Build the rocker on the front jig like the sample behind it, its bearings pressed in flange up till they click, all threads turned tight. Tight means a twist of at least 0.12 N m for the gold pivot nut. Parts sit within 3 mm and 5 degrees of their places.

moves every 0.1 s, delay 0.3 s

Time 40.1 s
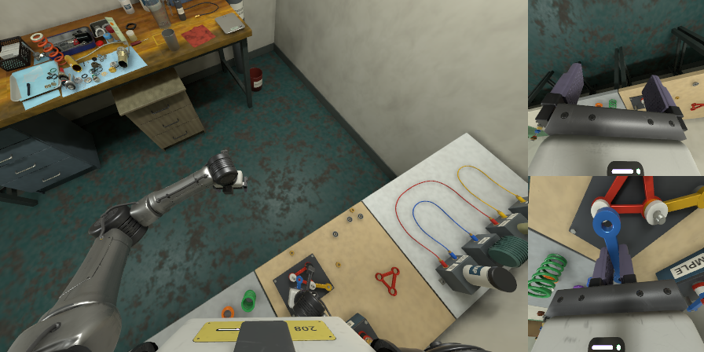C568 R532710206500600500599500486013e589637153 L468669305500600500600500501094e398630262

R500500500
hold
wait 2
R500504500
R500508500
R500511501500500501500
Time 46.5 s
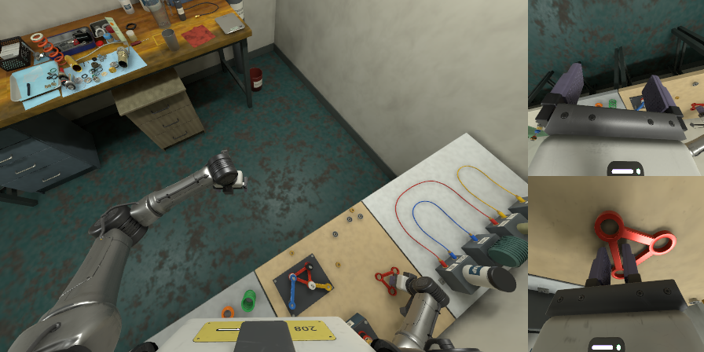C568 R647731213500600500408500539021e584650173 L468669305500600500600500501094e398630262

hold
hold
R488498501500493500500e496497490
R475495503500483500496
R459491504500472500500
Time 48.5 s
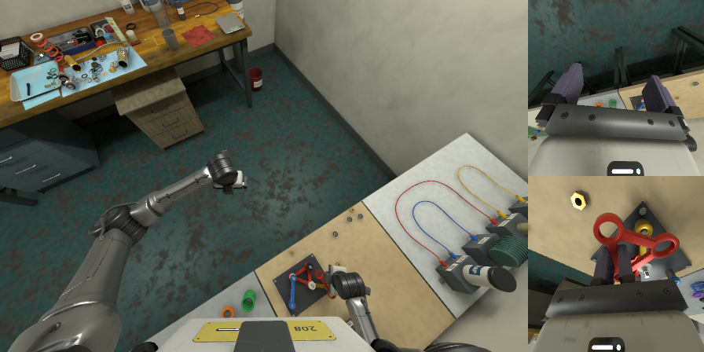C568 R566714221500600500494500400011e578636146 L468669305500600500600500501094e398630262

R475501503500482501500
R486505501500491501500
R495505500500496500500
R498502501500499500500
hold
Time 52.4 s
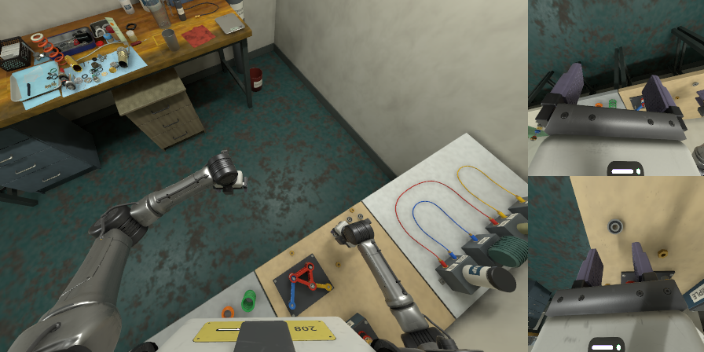C568 R587715264499600500564500423047e605646186 L468669305500600500600500501094e398630262

R528511524500497500500
R517512515
R508511507
R502507502
hold
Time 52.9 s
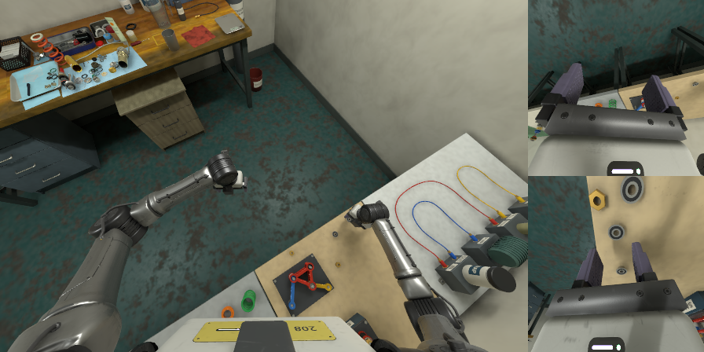C568 R607719281500600500570500428047e611645204 L468669305500600500600500501094e398630262

hold
hold
R501512499
R503523499500499500475
R501524499
R500517500
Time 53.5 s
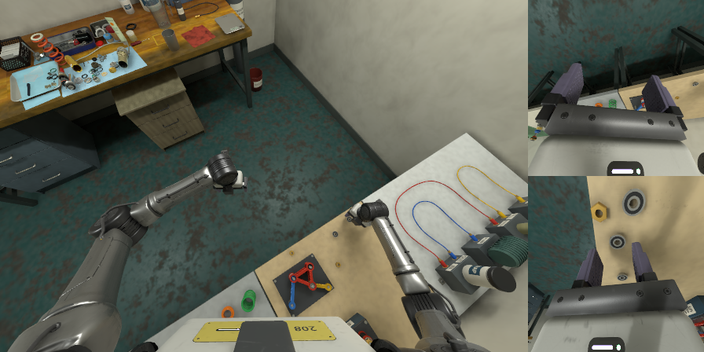C568 R608722282500600500570500428047e610645207 L468669305500600500600500501094e398630262

R500509500
hold
hold
R492497492
R482493483500500500493
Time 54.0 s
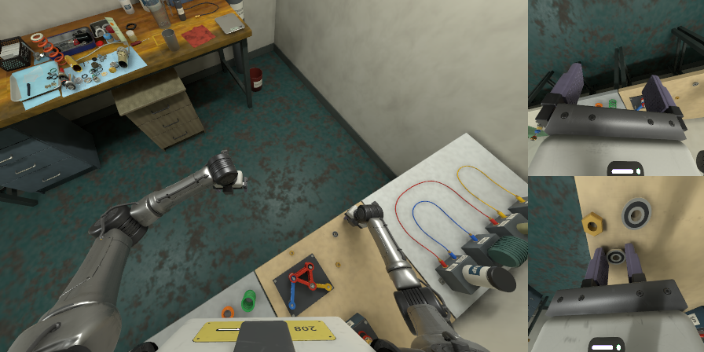C568 R608731282500600500570500429028e607647210 L468669305500600500600500501094e398630262

R470489472e502498469
R461485465
R456482460
R454481458
R454481459
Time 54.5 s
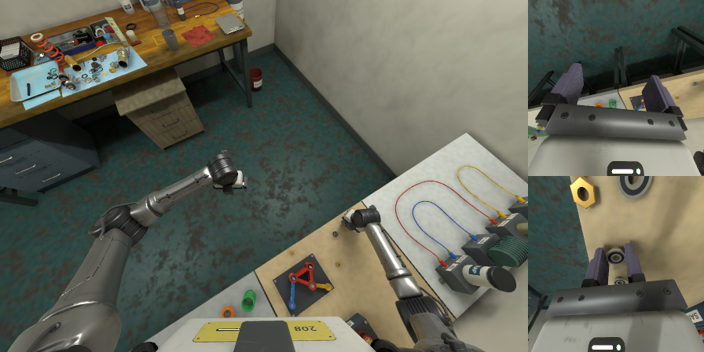C568 R602728276500600500570500429028e607647202 L468669305500600500600500501094e398630262

R455481459
R455482459
R455482458
R456482460
R458484462
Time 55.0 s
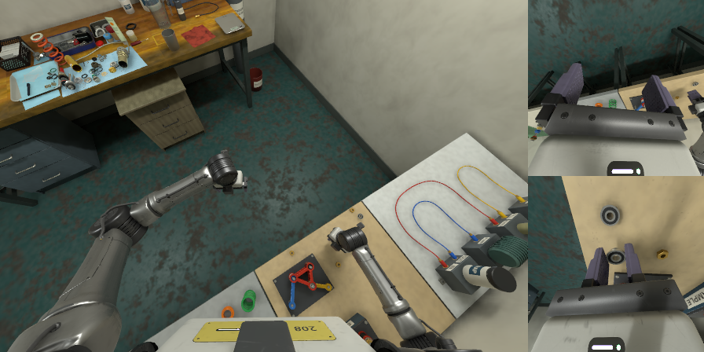C568 R578718254500600500570500429028e603645181 L468669305500600500600500501094e398630262

R463488468e483495476
R471493474e486496482
R481500483e490498489
R489505490
R496504496
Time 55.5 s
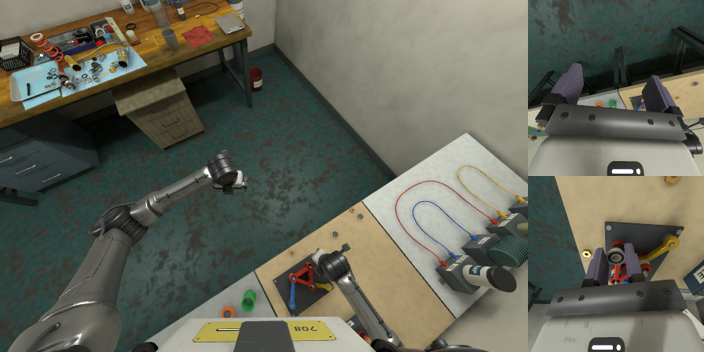C568 R556710234500600500570500429028e594643165 L468669305500600500600500501094e398630262

hold
hold
hold
hold
R500505500
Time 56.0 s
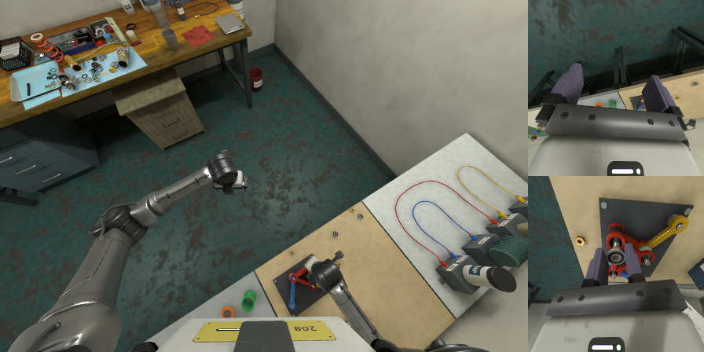C568 R550710229500600500570500429028e591642161 L468669305500600500600500501094e398630262

R501509500
R500513501
R500514501
R500513500
R500510500
R500506500
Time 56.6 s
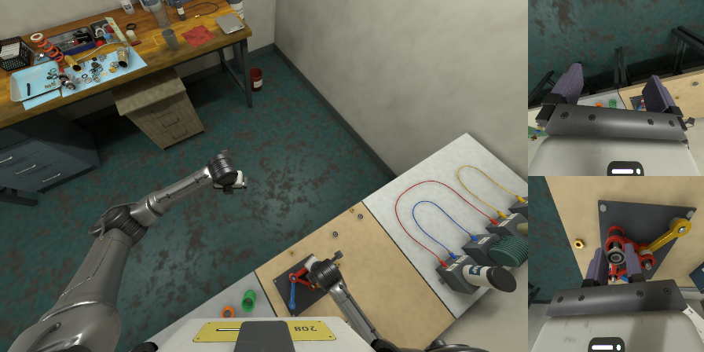C568 R551714229500600500570500429028e590643162 L468669305500600500600500501094e398630262

hold
hold
R500500500500500500510
R500500500500500500508
hold
hold
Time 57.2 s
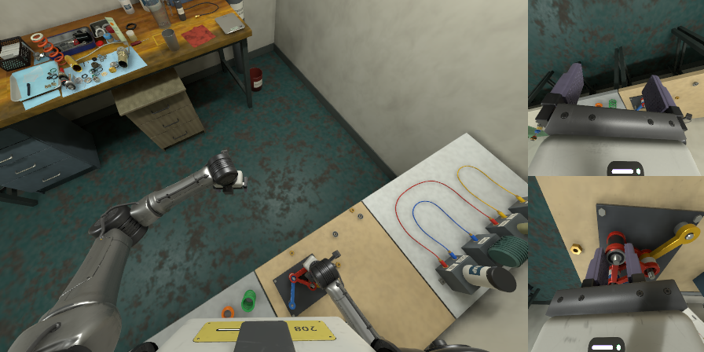C568 R550718229500600500570500429028e589644163 L468669305500600500600500501094e398630262

hold
R500496500
R500492500500500500480
hold
R500498500
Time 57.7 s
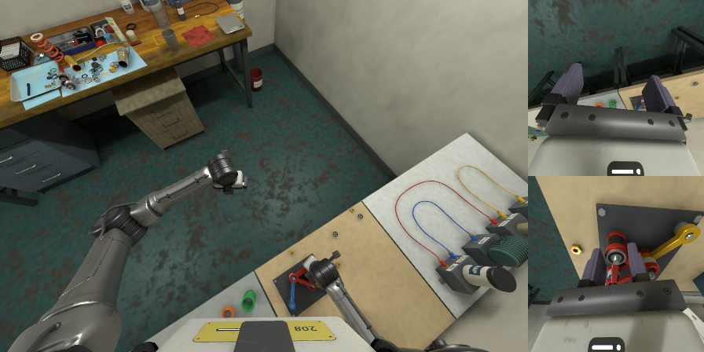C568 R550718229500600500570500429036e589644163 L468669305500600500600500501094e398630262

hold
hold
hold
R500505500
R500510500
R500511500
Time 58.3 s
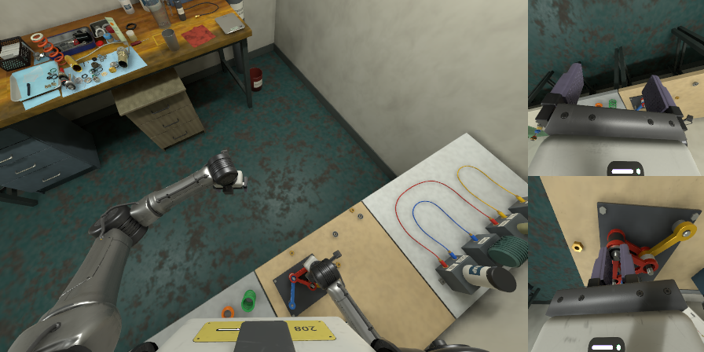C568 R550716229500600500570500429016e589643162 L468669305500600500600500501094e398630262

R500513500
hold
R500513500
hold
hold
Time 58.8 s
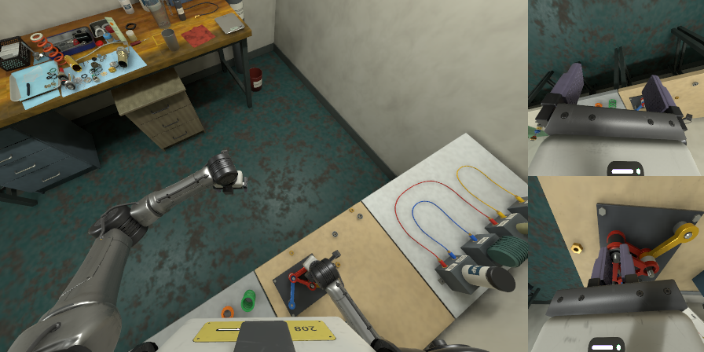C568 R550718229500600500570500429016e589644163 L468669305500600500600500501094e398630262

R504495504500498500500
R512480509500496500531
R527477522501490500500e533494518
R541486532500483500500
R549496540500480500500
R551502541500479500500
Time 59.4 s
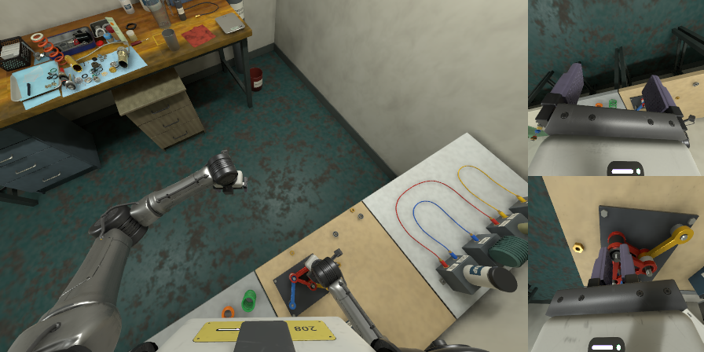C568 R552714231500600500572500431016e592643163 L468669305500600500600500501094e398630262

R550505539500479500500
R551506540500479500500
R551506540500479500500
R550506540500479500500
R550506540501479500500
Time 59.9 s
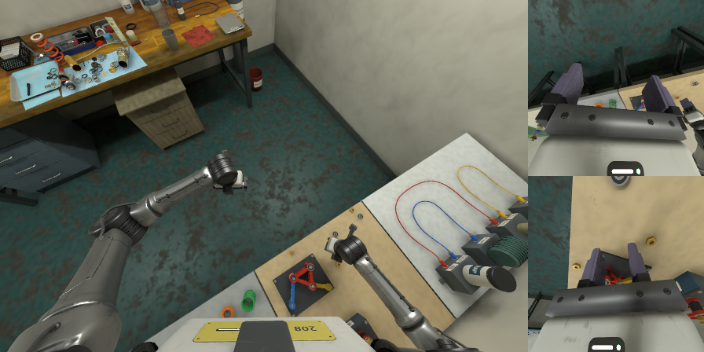C568 R577712250500600500592500460041e614638182 L468669305500600500600500501094e398630262

R550506540501479500500
R549506539500479500500
R546506537500480500500
R539508531500484500500
R531511523500487499500
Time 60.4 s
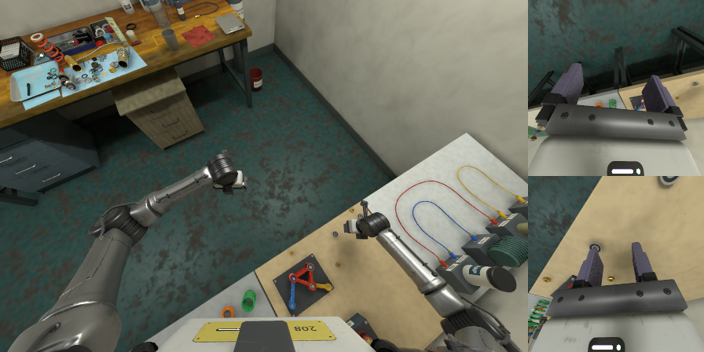C568 R603715271500600500600500497047e626632202 L468669305500600500600500501094e398630262

R518512514500492500500
R508511507500496500500
R502507502
hold
hold
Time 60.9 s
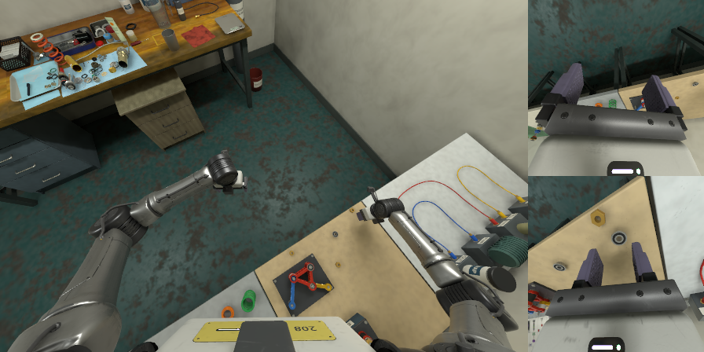C568 R622720286500600500597500524047e626631216 L468669305500600500600500501094e398630262

hold
R500512499
R500523498501500500476
R498525498
R499518499
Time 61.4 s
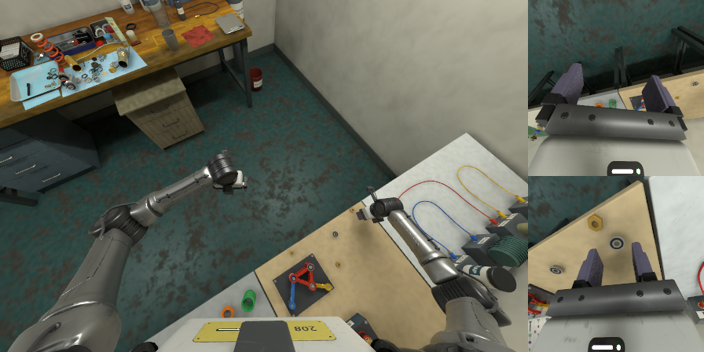C568 R623722286500600500597500525047e625632217 L468669305500600500600500501094e398630262

R501509501
hold
hold
hold
hold
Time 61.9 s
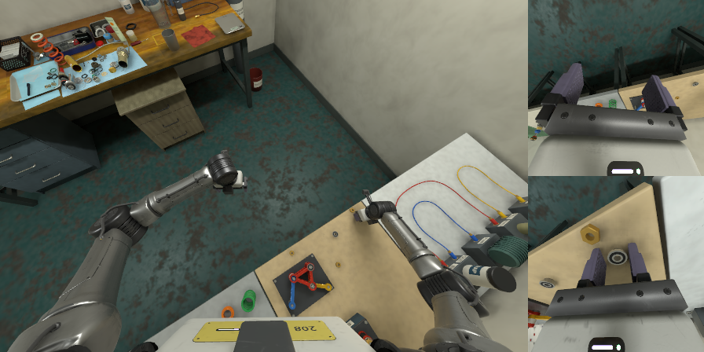C568 R622731286500600500597500525033e620637220 L468669305500600500600500501094e398630262

R500500500499500500493
hold
R500500500500500500500
hold
hold
R492497492500500500504
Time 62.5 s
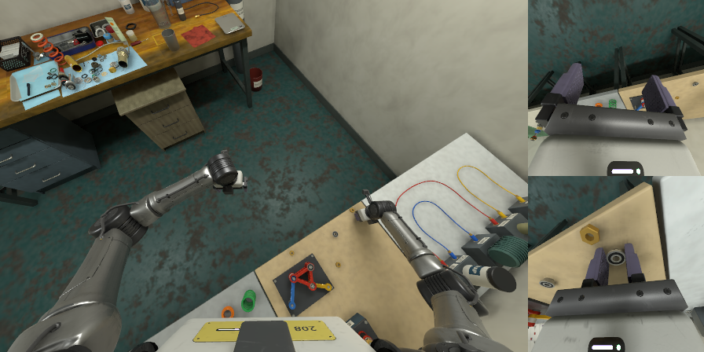C568 R622731286500600500597500525028e620637220 L468669305500600500600500501094e398630262

R483494483
R473491470
R465489463
R459487457
R457486456
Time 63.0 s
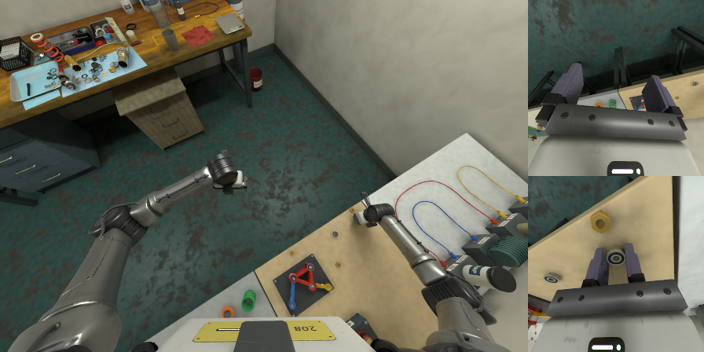C568 R618729281500600500597500525028e621636216 L468669305500600500600500501094e398630262

R458486456
R458486456
R458487456
R457487456
R458486456
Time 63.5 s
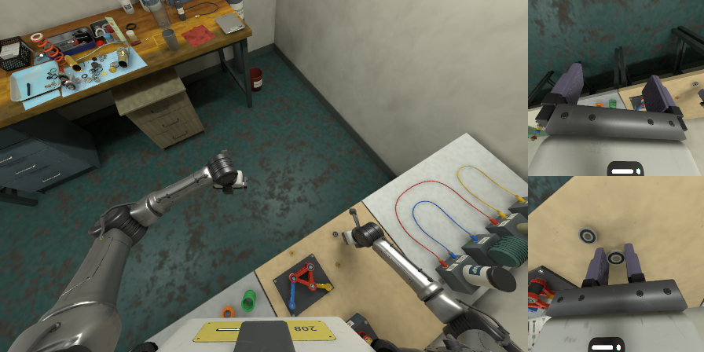C568 R597722259500600500597500525028e626632198 L468669305500600500600500501094e398630262

R458486456
R458487456
R458487456
R459487457
R462488460
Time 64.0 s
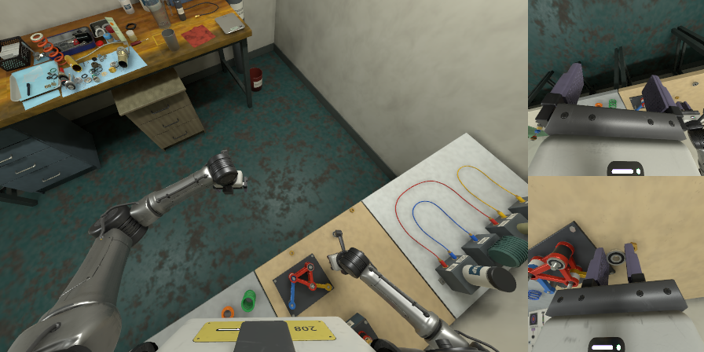C568 R574715235500600500597500525028e623630182 L468669305500600500600500501094e398630262

R467492466
R474497473
R483502482
R491505490
R496504496
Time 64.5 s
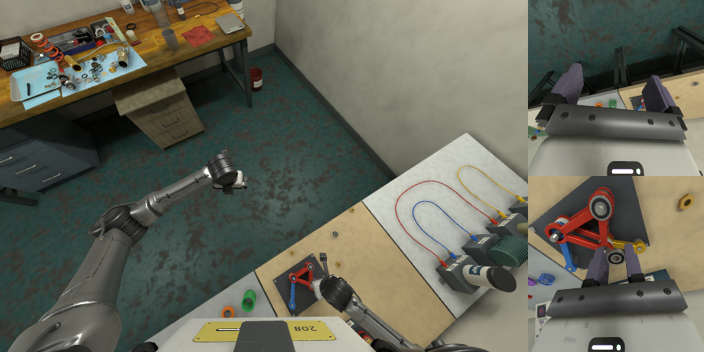C568 R555709215500600500597500525028e613631167 L468669305500600500600500501094e398630262

hold
hold
hold
R500505500
R500510500
R500513500
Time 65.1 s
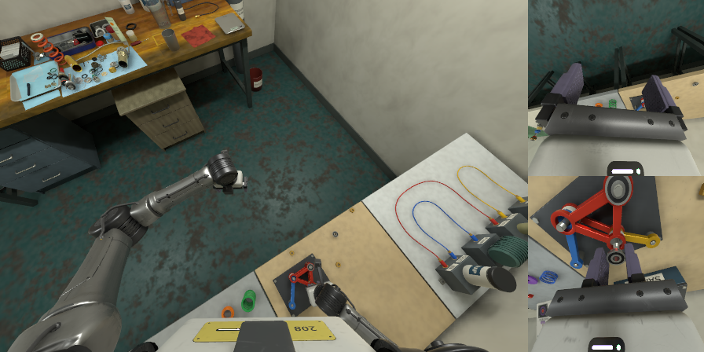C568 R551710211500600500597500525028e609632163 L468669305500600500600500501094e398630262

R501513500
R500513501
R500511500
R500506500
R500502500
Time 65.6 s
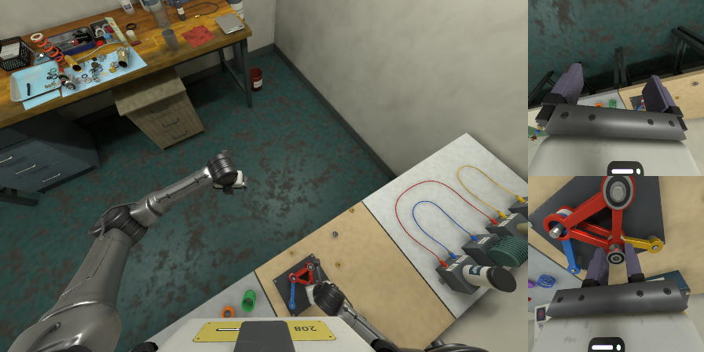C568 R551715211500600500597500525028e608634164 L468669305500600500600500501094e398630262

hold
hold
R500500500500500500510
R500500500500500500508
hold
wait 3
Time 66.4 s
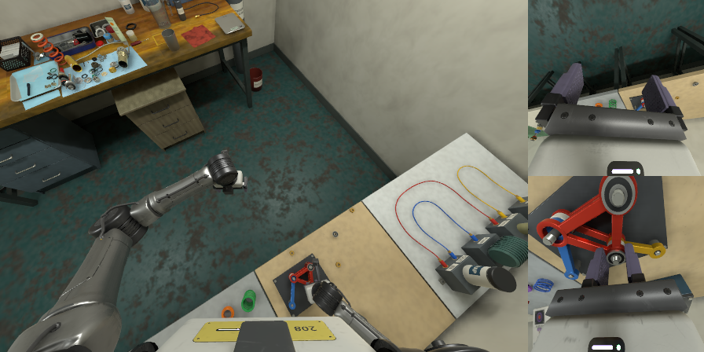C568 R551718211500600500597500525028e607635164 L468669305500600500600500501094e398630262

R500498500
R500494500
R500493500500500500480
hold
R500499500
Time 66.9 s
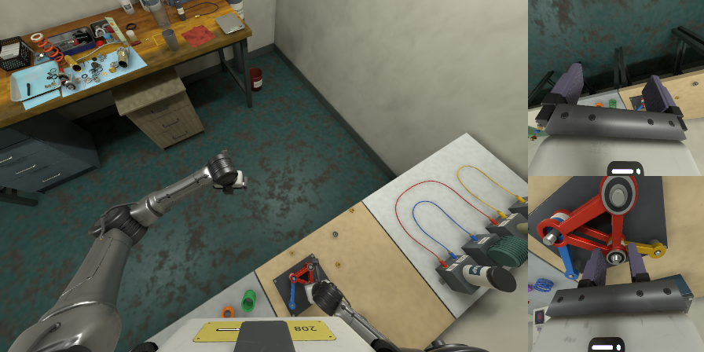C568 R551718211500600500597500525036e607635164 L468669305500600500600500501094e398630262

hold
hold
hold
R500505500
R500510500
R500511500
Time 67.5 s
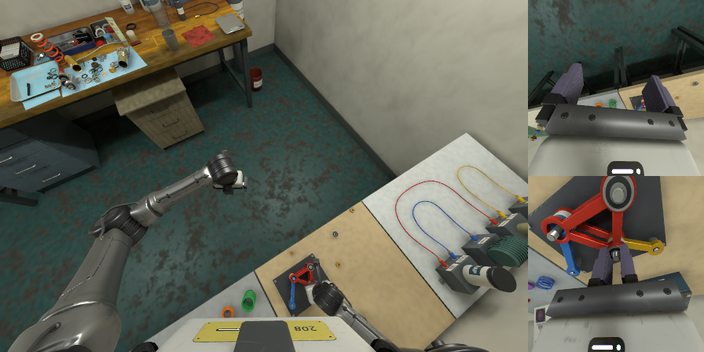C568 R551716211500600500597500525016e607634164 L468669305500600500600500501094e398630262

R500512500
R500513500
hold
hold
R502493503
